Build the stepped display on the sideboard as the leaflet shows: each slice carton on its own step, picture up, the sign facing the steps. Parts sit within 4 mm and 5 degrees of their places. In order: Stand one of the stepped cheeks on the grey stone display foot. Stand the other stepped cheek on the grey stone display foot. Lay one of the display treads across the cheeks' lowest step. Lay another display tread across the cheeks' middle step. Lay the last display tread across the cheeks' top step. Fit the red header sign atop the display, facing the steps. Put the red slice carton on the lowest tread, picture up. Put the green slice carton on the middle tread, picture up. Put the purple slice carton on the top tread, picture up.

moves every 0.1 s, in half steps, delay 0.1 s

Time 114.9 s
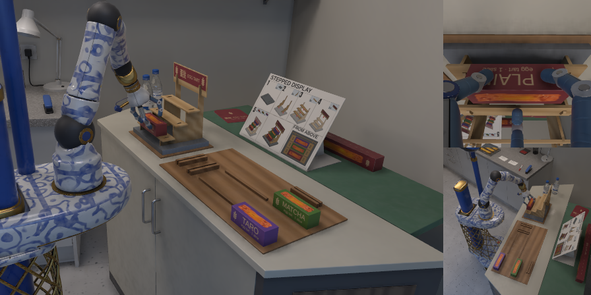C523 R438642650538589524489478597076t500454646i540523647m460523646e420536571

R507502504510500486500
hold
R500500500
hold
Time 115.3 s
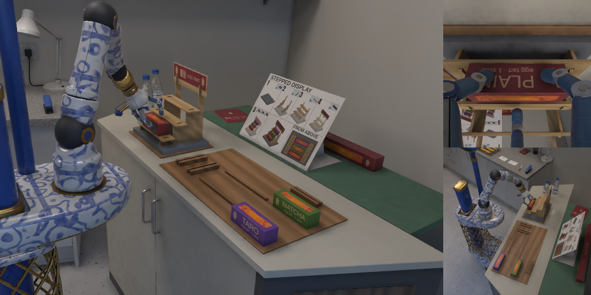C523 R440642651545584529487474596075t500454646i540523647m460523646e417535571

hold
R498498499t500499500i500501499m499500500
R488486492t500496500i504502499m496502500
R481470482i504502500
R491456462
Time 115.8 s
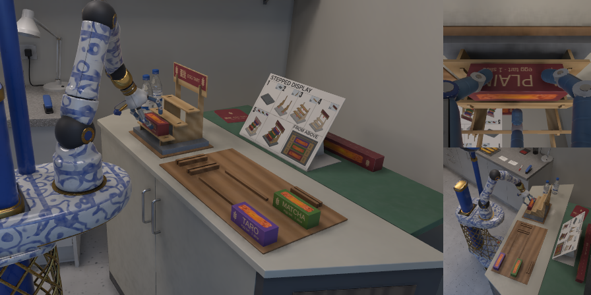C523 R438641650545584529487474596079t500452646i541524646m459524646e416535570

R512448445
R542452431498502499500
R563460425498504499500
R574464422498504499500
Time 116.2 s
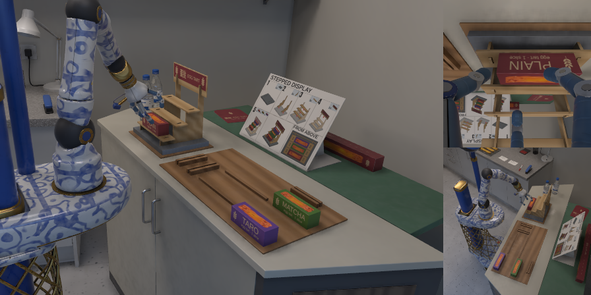C523 R443631638546584529488474596083t500451646i543525647m457525646e410530557

R578466421496504499500
R578466423496506499500
R578466423496506499500
R576468423495506496500
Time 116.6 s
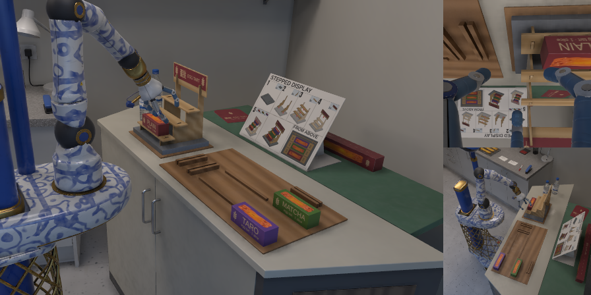C523 R459624622546585527491475596084t500451646i543525647m457525646e402528543

R578468421495506496500
R578470421494506498500
R578474421493506502500
R581478424493506504500
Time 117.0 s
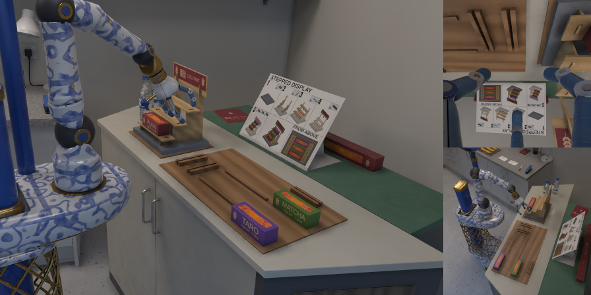C523 R475618606547585523494478597084t500451646i543525647m457525646e397528537

R585482426492506506500
R587486426491504508500
R587492426491502508500
R585498426491500508500
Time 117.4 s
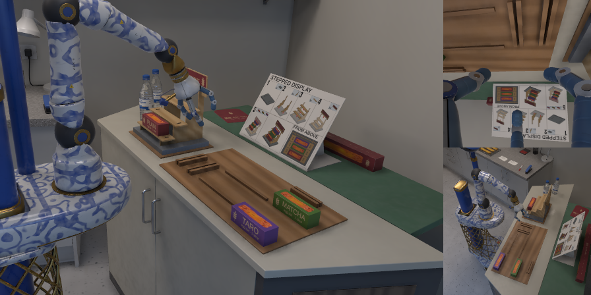C523 R492614591542589517498482598084t500451646i543525647m457525646e402528537

R584504423491500508500
R583508419493500508500
R581514418495498509500
R581518420495496509500
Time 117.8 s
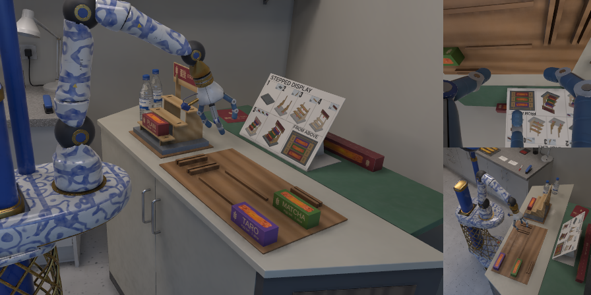C523 R509616575536592513499486599084t500451646i543525647m457525646e412528543

R579522419495496509500
R577524419497496510500
R576526416497496510500
R575528418497496510500
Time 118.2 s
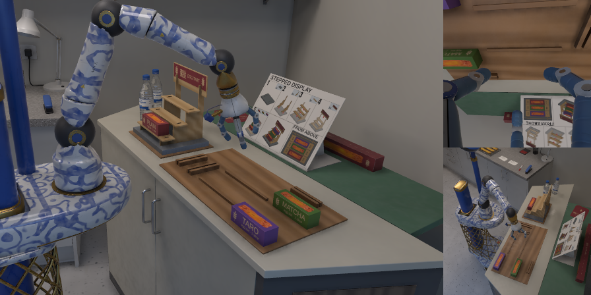C523 R526620559527595513496488599084t500451646i543525647m457525646e429532547

R572532420497496510500
R573534418500496508500
R573536418500498508500
R572536420498498508500
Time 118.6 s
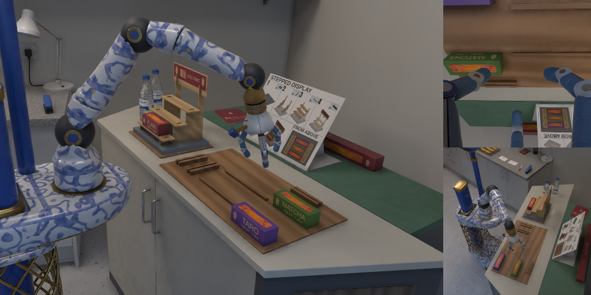C523 R541627542519597513494488599084t500451646i543525647m457525646e449542545

R572540421498498506500
R569542425499498502500
R562544433
R546548460
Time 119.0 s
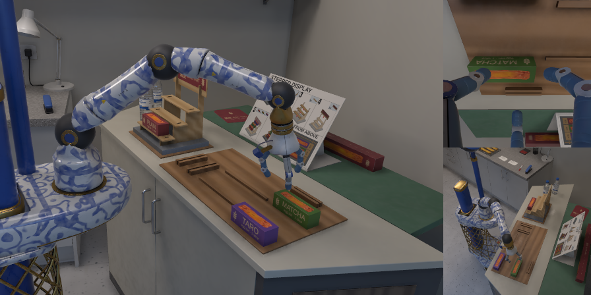C523 R556636526514598512493489599084t500451646i543525647m457525646e467558537

R529550486
R518546503
R512538508
R506522506
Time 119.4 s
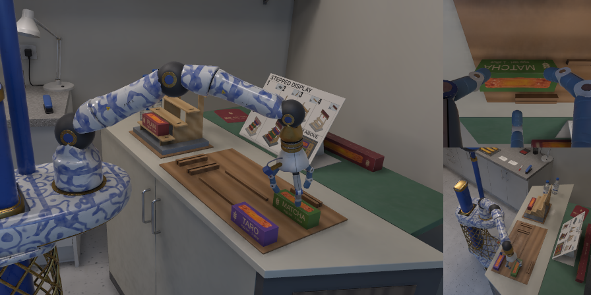C523 R562646523515598512493489599084t500451646i543525647m457525646e474568533

R501508502500500500500
hold
hold
R502512501
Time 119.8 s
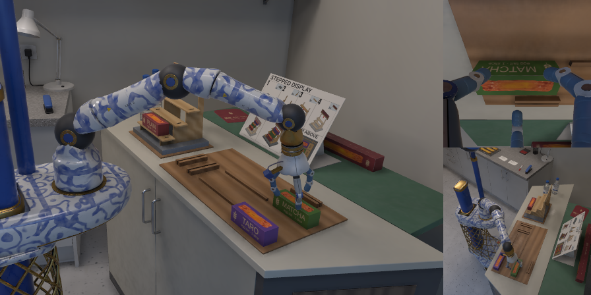C523 R563648523515598512493489599084t500451646i543525647m457525646e475570533

R503524503
R505534504
R503536503
R500534500
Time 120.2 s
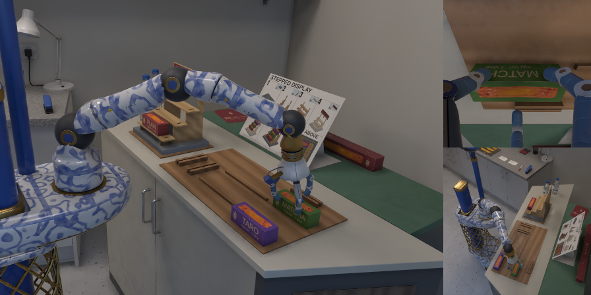C523 R563653524515598512493489599084t500451646i543525647m457525646e476571533

R500526500
R500514500
hold
hold
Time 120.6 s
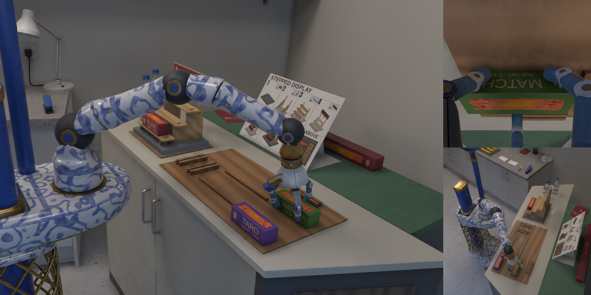C523 R563658524515598512493489599084t500451646i543525647m457525646e477573533

hold
Rt500510500i491495500m509495500
hold
hold
hold
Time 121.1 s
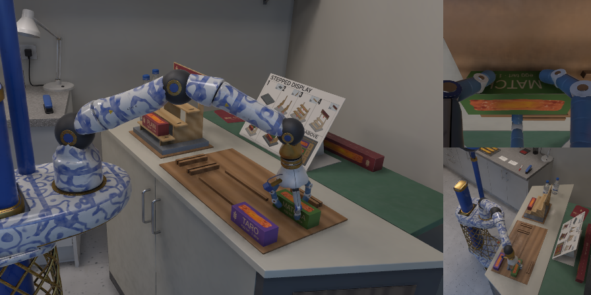C523 R563658524515598512493489599068t500458646i537521647m463522646e477573533

Rt500504500i497499499m505497500
Rt500505500i495498499m507495500
Rt500506500i494498499m509494500
Ri493498499m511493499
Rm512492498
Rt500504499i494500500m513491497
R500502500
hold
R500498500
R500486500
R500470500
